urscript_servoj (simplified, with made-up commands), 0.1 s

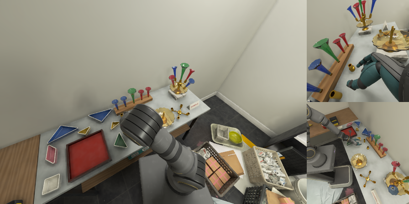R joints -59 33 -19 127 75 -35 64, 486 217 119, 72 43 -54, 31 -90 -30, 30, tips 13 10 104, 12 68 105, 5 36 62. Torso joints 579. Camera 36 183 768, 63 -16 -76, -21 -98 3
servoj([-1.0297, 0.5843, -0.3232, 2.2098, 1.3060, -0.6046, 1.1148])
rq_move(160)
set_thumb([0.013, 0.010, 0.104])
set_index([0.012, 0.068, 0.105])
set_middle([0.005, 0.036, 0.062])
set_torso([0.579])

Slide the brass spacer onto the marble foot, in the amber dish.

servoj([-1.0088, 0.6099, -0.3358, 2.1785, 1.1585, -0.5634, 1.0395])
rq_move(182)
set_thumb([0.013, 0.017, 0.104])
set_index([0.013, 0.062, 0.105])
